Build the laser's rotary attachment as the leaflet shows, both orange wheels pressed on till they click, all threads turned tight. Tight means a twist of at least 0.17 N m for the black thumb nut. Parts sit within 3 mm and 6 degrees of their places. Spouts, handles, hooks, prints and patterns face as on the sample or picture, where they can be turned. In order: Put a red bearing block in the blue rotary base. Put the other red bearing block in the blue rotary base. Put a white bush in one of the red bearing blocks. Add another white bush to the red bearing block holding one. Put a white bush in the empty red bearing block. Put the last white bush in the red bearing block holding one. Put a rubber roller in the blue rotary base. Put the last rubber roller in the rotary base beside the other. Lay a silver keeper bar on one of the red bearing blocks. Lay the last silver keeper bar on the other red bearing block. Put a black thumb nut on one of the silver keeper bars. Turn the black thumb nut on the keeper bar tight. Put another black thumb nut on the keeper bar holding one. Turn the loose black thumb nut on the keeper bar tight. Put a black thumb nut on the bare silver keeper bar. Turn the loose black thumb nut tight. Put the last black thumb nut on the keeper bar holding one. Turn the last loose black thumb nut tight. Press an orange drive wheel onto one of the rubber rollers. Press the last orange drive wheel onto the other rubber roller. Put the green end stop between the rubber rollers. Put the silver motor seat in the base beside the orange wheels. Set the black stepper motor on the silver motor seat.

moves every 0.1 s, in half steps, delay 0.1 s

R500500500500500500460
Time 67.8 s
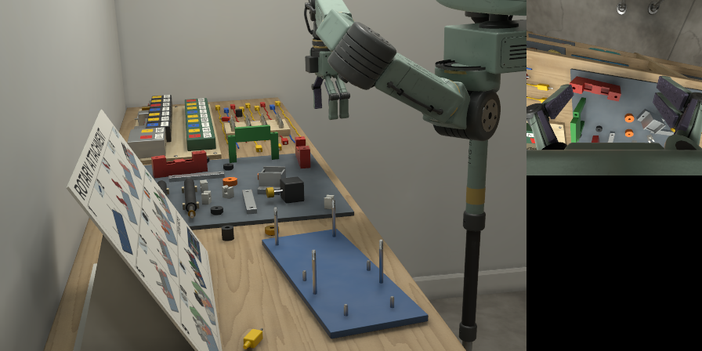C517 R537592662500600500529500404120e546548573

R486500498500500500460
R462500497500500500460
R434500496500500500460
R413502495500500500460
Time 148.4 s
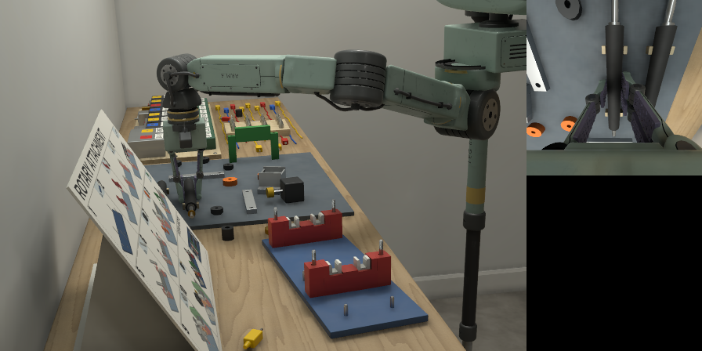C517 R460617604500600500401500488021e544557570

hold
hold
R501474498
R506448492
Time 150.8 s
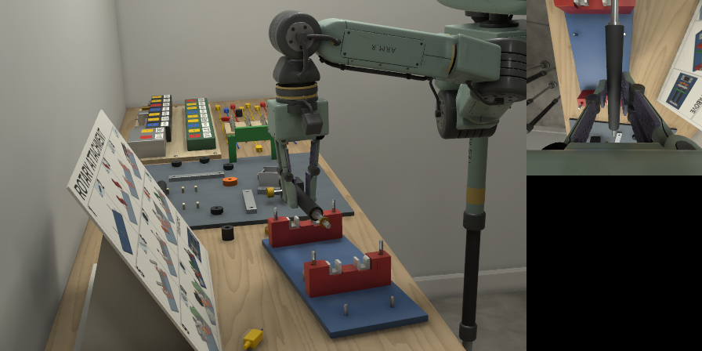C517 R516593517500600501403500475021e600553543

R516532474
R508542486
R502546494
R500540500500498500500
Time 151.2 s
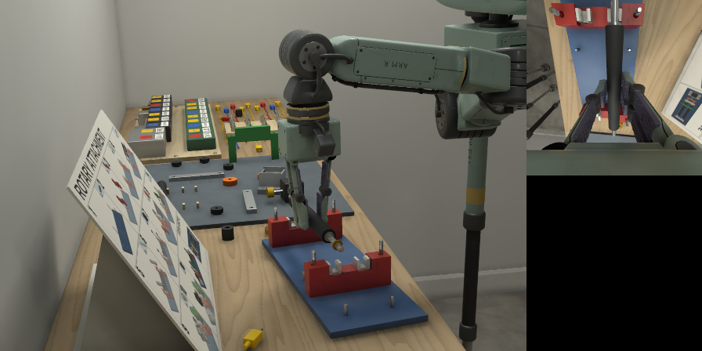C517 R518601513500600500403500475021e602557541

R500526500
Re503510497
hold
R499498502
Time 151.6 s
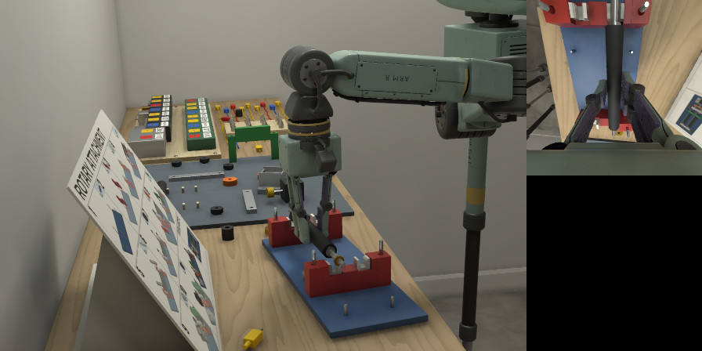C517 R518605513500600500403500474021e603559540

hold
R499502502
R500504500
R500508500
R500508500
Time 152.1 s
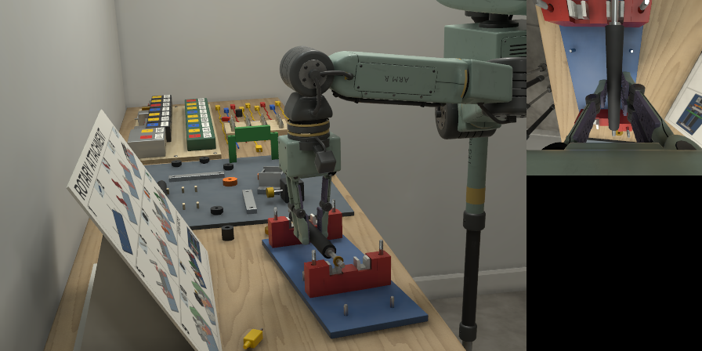C517 R518605513500600500403500474021e603560540

R500510500
R500510500
R500510500
R500508500
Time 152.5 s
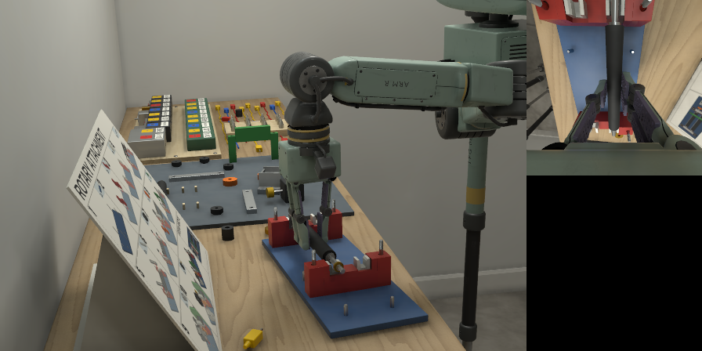C517 R518608513500600500403500474021e603561540

R500508500
R500508500
hold
hold
